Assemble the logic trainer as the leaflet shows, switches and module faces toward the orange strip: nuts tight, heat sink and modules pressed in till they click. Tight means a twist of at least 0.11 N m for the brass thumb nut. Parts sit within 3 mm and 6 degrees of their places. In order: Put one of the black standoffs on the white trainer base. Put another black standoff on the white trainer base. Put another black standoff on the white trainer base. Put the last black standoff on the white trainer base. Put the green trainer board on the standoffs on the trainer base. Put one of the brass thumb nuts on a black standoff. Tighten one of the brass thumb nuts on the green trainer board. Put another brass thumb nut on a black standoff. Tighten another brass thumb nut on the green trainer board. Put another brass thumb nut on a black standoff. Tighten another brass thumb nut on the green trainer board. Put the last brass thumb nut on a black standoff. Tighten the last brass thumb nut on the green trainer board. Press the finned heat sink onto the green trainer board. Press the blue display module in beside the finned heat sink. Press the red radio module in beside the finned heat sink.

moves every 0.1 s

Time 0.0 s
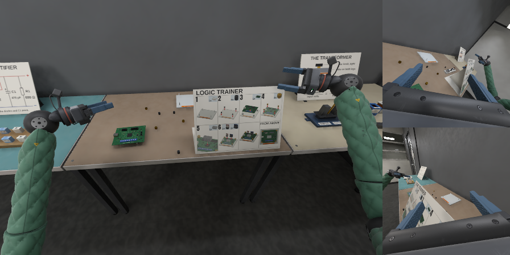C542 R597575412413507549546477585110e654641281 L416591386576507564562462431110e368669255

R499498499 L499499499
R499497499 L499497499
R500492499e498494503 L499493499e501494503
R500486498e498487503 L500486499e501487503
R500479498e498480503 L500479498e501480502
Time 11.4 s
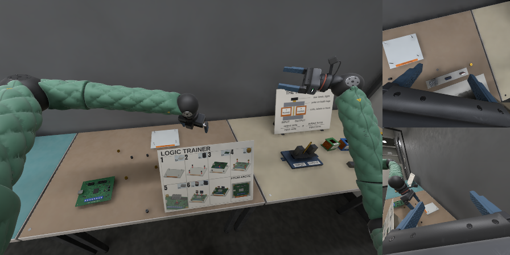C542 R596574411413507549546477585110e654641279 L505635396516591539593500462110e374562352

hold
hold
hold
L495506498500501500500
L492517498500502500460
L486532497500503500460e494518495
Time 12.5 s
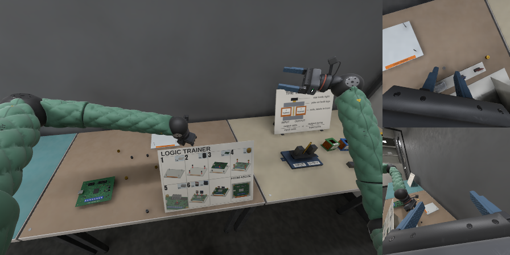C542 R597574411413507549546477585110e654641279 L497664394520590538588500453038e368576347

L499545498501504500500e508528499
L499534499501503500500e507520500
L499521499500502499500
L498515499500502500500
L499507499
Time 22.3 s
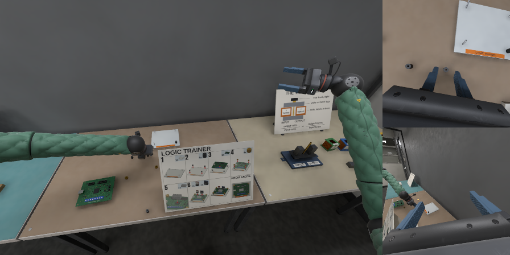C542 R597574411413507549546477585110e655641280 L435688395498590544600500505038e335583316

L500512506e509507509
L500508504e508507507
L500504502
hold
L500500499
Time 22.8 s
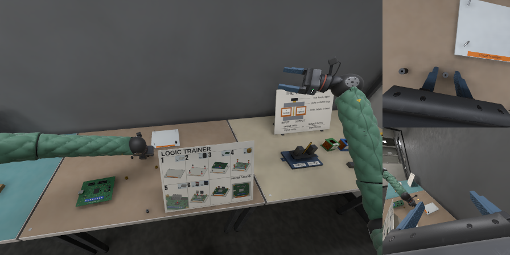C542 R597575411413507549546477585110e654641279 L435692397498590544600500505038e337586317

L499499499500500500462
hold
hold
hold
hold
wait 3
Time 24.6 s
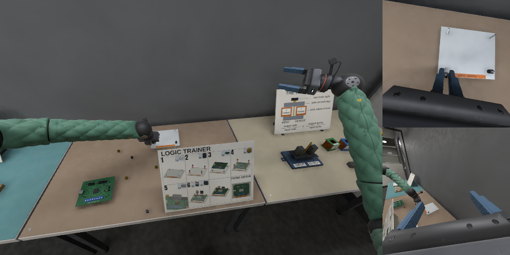C542 R597574411413507549546477585110e654641279 L441681413500590544600500500012e343581325

L499500499
hold
hold
hold
hold
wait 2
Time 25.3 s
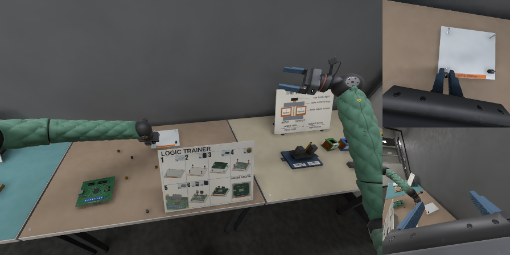C542 R597574411413507549546477585110e654641279 L441681413500590544600500500012e343581326

L499498499
hold
hold
L499499498
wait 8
L500499505
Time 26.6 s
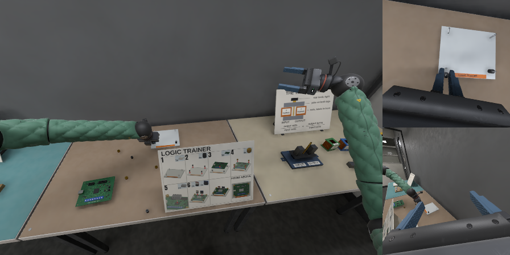C542 R597574411413507549546477585110e654641279 L441681413500590544600500500012e343581325

L500500510
L500500510
L499501506
L500501502
L500501500
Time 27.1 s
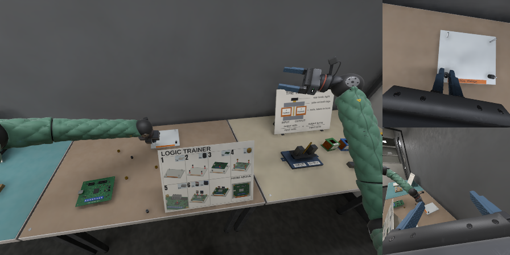C542 R597574411413507549546477585110e654641279 L441682417500590544600500500012e345582327

L499501499
L499502499
L499504499
L500506499
L499509499
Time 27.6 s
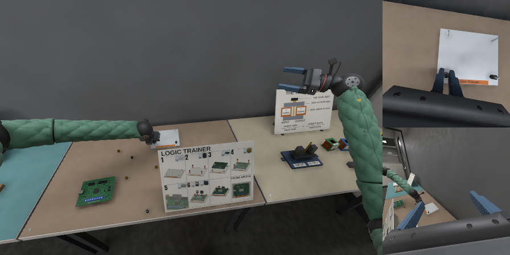C542 R597574411413507549546477585110e654641279 L441685417500590544600500500012e345583327

L499511499
L499510499e508506506
L500507499e507503506
L500503499
hold
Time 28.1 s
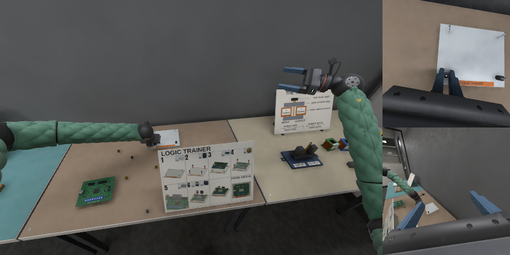C542 R597574411413507549546477585110e654641279 L441689417500590544600500500012e347584328

L499499499
hold
hold
hold
L499499499500500500515
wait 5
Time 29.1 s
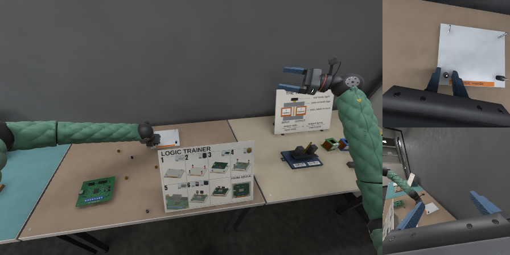C542 R597574411413507549546477585110e654641279 L441689417500590544600500500027e347585328

L500491499
L498483497500499500500
L487478488500497500500
L475481476500495500511
L464489466500494500500e475493474
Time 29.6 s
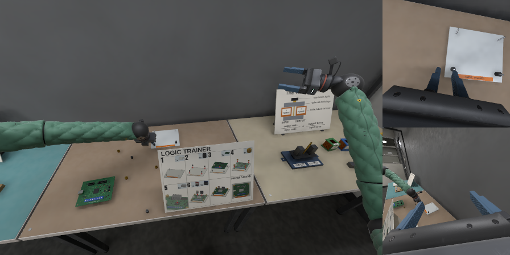C542 R597574411413507549546477585110e654641279 L434682411498590544600500505027e341581323

L459498461500493500500e473493470
L455502459500493500500
L457503460500493500500
L464504466500494500500
L472506474500495500500
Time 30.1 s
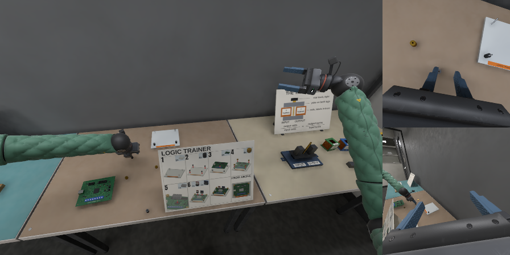C542 R597574411413507549546477585110e655641280 L415683393493590544599500517038e326578304

L485505486
L493505493
L499503498500499500500
hold
hold
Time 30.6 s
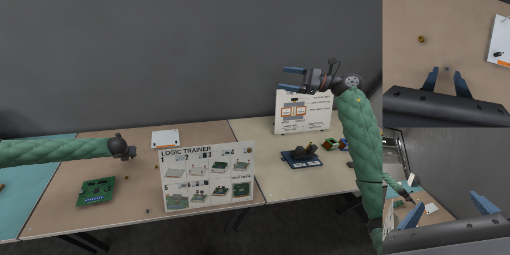C542 R597574411413507549546477585110e655641280 L411686390492590543598500519038e324579300

hold
hold
hold
hold
L501499500
hold
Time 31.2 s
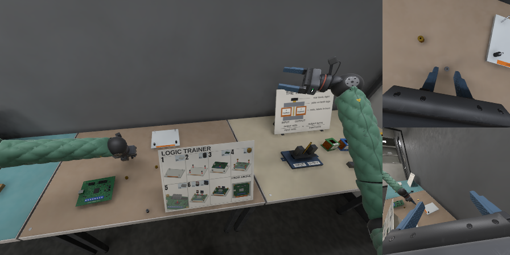C542 R597574411413507549546477585110e655641280 L412685390492590543598500519038e324579300

hold
hold
L500504502e506500510
L500509505e509504513
L501512507
L500512506
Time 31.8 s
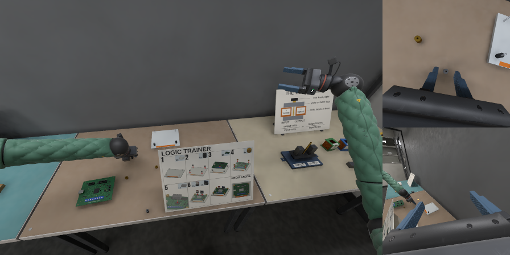C542 R597574411413507549546477585110e655641280 L412689392492590543598500519038e326580303

L500507504
L499504502
hold
L500500499
hold
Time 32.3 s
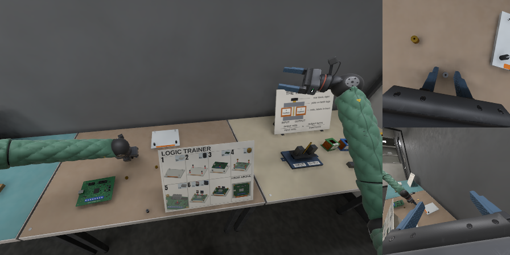C542 R597574411413507549546477585110e655641280 L412692394492590543598500519038e327581304

L500499499500500501462
hold
hold
hold
hold
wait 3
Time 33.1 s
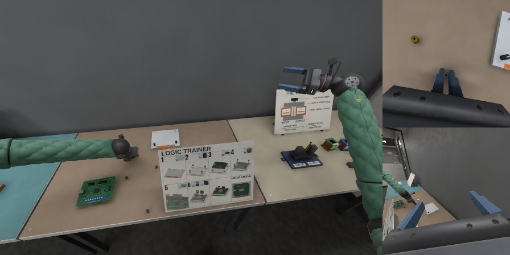C542 R597574411413507549546477585110e655641280 L412692394491590543598501519011e327582304

L502491502500501500500
L505483507500502500500
L512480522500503500500
L521482537499504500500e521498532
L527485547499505500500e528497541
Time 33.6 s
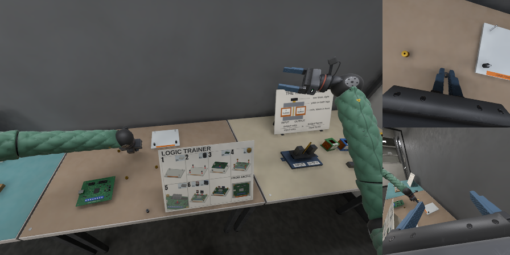C542 R597574411413507549546477585110e655641280 L418685405493590543599501514011e330580310

L529489550500505500500e532498543
L529490551501505500500
L529489550501505500500
L528489549501505499500
L526490546501504499500e537502536
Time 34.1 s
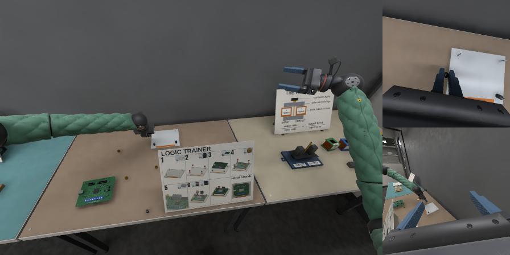C542 R597574411413507549546477585110e654641279 L432681431498590543600500505011e345580327

L520494537500504500500
L514498526
L507503513
L503503504501501500500
hold
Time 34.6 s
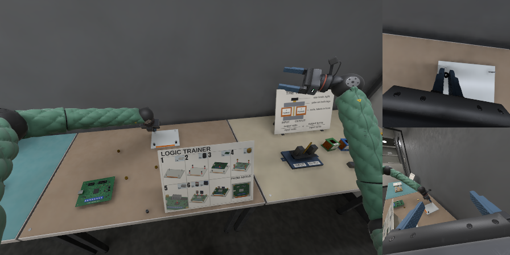C542 R597574411413507549546477585110e654641279 L437681440499590544600501502011e354580335

L499499499
hold
hold
L499499499
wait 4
L498499499
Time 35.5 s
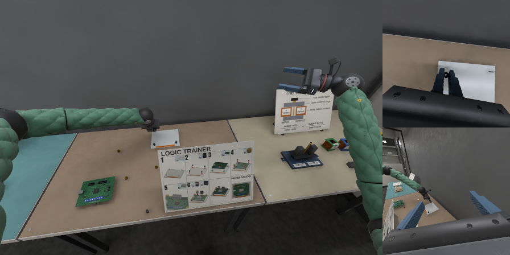C542 R597574411413507549546477585110e654641279 L437681440499590544600501501011e354580335

hold
hold
hold
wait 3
L499499504
L499499509
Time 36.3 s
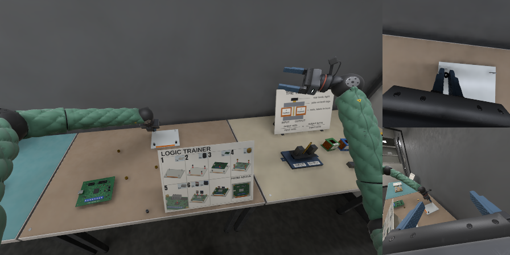C542 R597574411413507549546477585110e654641279 L437681442499590544600501501011e354581336

L499500509
L500500506
L499500502
L499500500
L499502499
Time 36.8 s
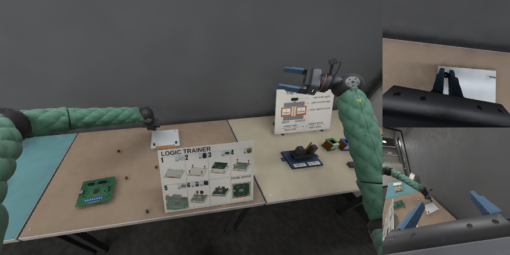C542 R597574411413507549546477585110e654641279 L437682444499590544600501501011e355581337

L500503499
L500504499
L499506498
L499509498
L499511498e510507506
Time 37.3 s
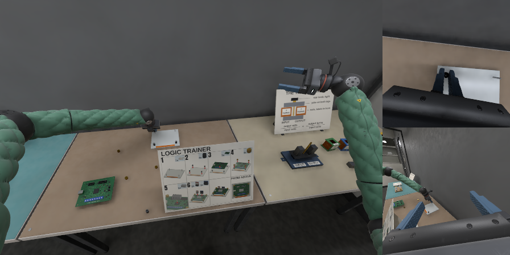C542 R597574411413507549546477585110e654641279 L437686444499590544600500501011e356583337

L499509499
L499506499
L499504499
hold
hold
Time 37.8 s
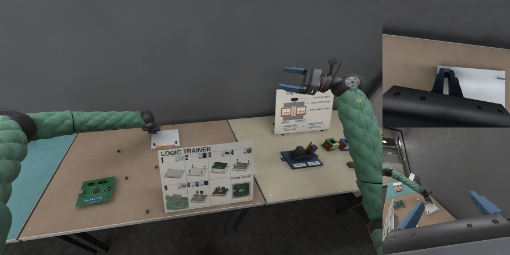C542 R597575411413507549546477585110e654641279 L437689444499590544600501501011e357584337

L500499499
hold
hold
L499498499500500500516
hold
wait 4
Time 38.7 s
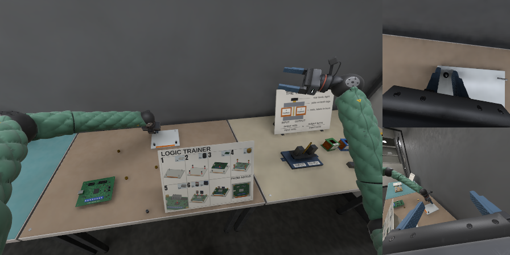C542 R597575411413507549546477585110e654641279 L437689444499590544600501501027e357584337

L500491499
L500482497500502500500
L500471487498507501500
L501467474496513502500e487481494
L502473457496517502500e482481489
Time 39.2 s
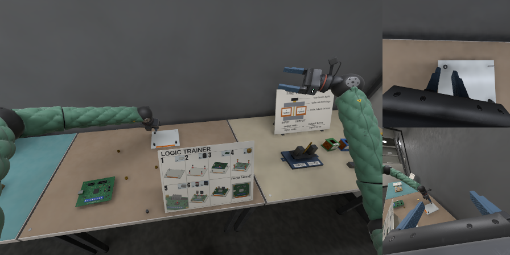C542 R597575410413507549546477585110e654641279 L438678437502591541599502489027e353579335

L504486445496518502500e480487485
L504498439495518502500e481495483
L505503439495518501511e483496484
L504505439496519501500
L505504439497519501500
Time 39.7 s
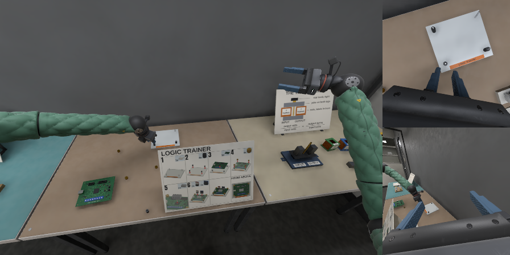C542 R597574411413507549546477585110e654641279 L440677407511594533590504458038e340573324

L505503438497519501500e484499482
L505503439497518500500e485497483
L504504438497518500500e486498483
L505504438498519499500e488501483
L505504438498519499500e487501482
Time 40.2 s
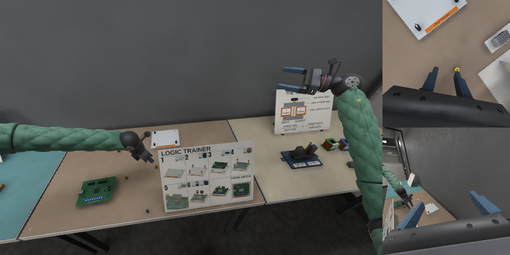C542 R597574411413507549546477585110e654641280 L443679377521595524572502431038e331572313

L505503438498519499500e488500483
L505503439499519498500e489500483
L505503439499519498500e489501483
L505504437500519498500e488501482
L506503438500518497500e490502483
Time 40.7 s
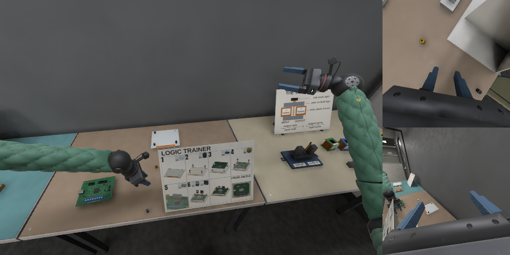C542 R597574411413507549546477585110e655641280 L446681346530594515545500411038e324572302

L505503438500518497500e492502484
L505503441500518497500e492503485
L505504445501517497500e494504487
L504506452501515497500
L503506467501510498500
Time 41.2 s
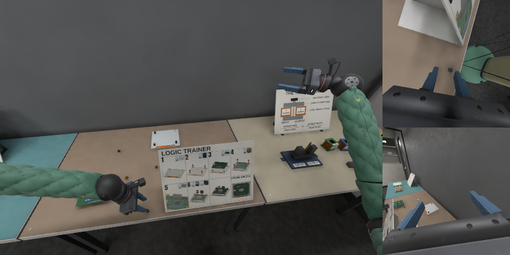C542 R597574412413507549546477585110e655641280 L449684319538592507518500402038e319574293

L501505481500506499500e499507496
L501504492500503499500e500507498
L500502497e500506498
Le501504500
hold
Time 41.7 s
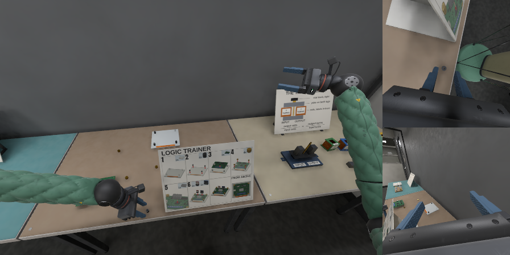C542 R597574412413507549546477585110e655641280 L449685316539592505514500401038e318577289

hold
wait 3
L501499500
hold
L501500499
hold
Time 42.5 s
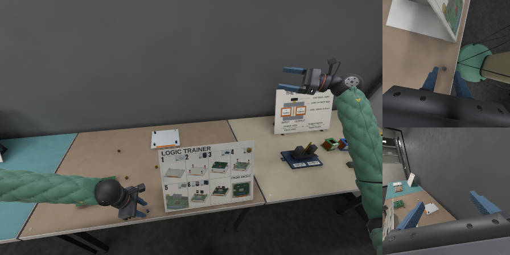C542 R597574412413507549546477585110e655641280 L449686316539592505514500401038e318577290

L500499499
hold
L501502500
L503507503
L505511504
L506512503
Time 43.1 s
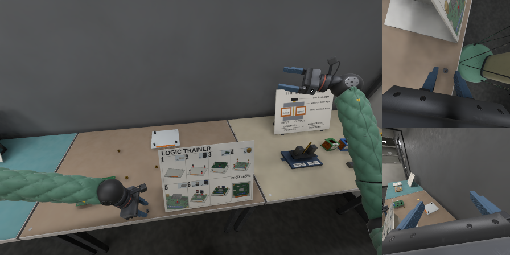C542 R597574412413507549546477585110e655641280 L450688318539592505514500401038e320579292

L505510500
L503507499
hold
L501500499
hold
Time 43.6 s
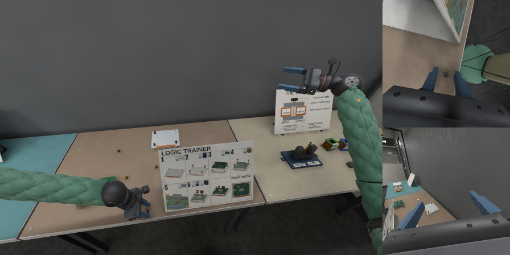C542 R597574411413507549546477585110e655641280 L452692318539592505514500401038e321581294

L500500499500500500462
hold
hold
hold
hold
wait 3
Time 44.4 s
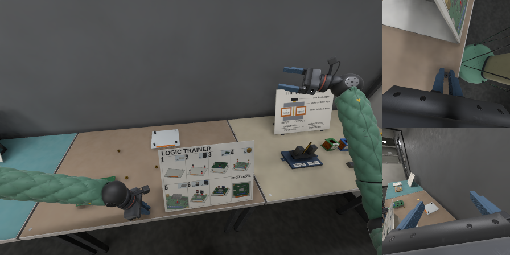C542 R597574412413507549546477585110e654641280 L452692318539592505514500401012e321582295

L499490501500498501500
L496482505500495501500
L488477519499491502500e495485496
L479480533499488502500e495481496
L475488546498485502500
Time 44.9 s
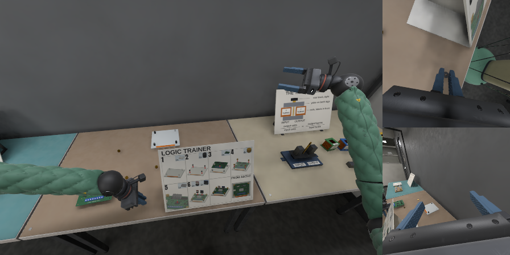C542 R597574412413507549546477585110e654641280 L446684328535593509528499404012e319576292

L475498551499485502500
L481502556499485503500
L489501557500485503500e512500524
L497498560500484502500e517500532
L503497559500484502500e520501536
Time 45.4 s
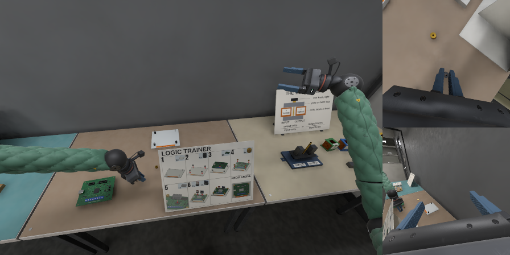C542 R597575412413507549546477585110e655641280 L439685357528595516553498415012e322574298

L508496559500484502500e522505537
L511495558501484501500e525506538
L513494557501484501500e526507537
L515494557501484501500e528506538
L517494555501485501500e531507538
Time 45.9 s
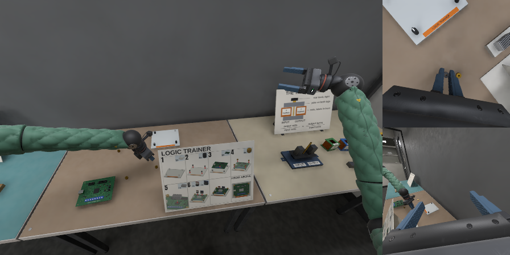C542 R597574411413507549546477585110e655641280 L445683387521595523575500433012e333576315

L518495555502485500500e533509537
L520496555502484500500e535509537
L521496553503484500500e536508536
L524495553503485500500
L524496553503485500500
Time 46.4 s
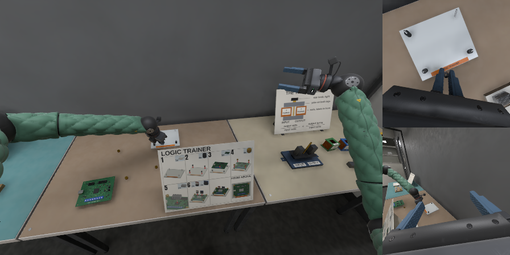C542 R597574411413507549546477585110e654641279 L456681415514594530590501456012e349579332

L526497553503484499500
L526498551503484499500e546510533
L526498550503485498500
L523498545503487499500
L517499534503490499500
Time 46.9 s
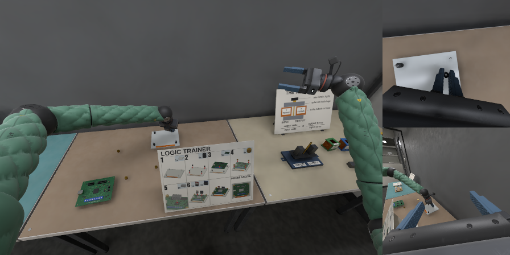C542 R597574411413507549546477585110e654641279 L469680440507593537598500480012e369584346

L511499522502493499500
L504501511
L501501504501498500500
hold
hold
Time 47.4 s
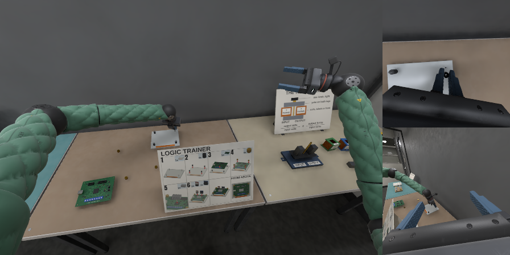C542 R597574411413507549546477585110e654641279 L471681445505592539599500486012e375586349

hold
hold
hold
hold
hold
hold
L498498499
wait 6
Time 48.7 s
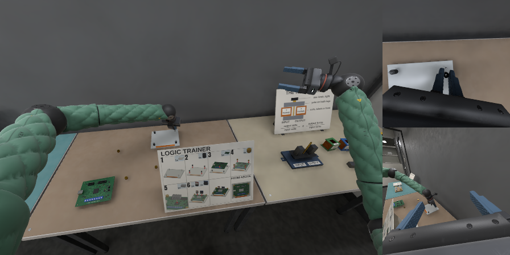C542 R597574411413507549546477585110e654641279 L471681445505592539599500486012e375586349

L500499504
L500500508
L501501508
L500501506
L499500503
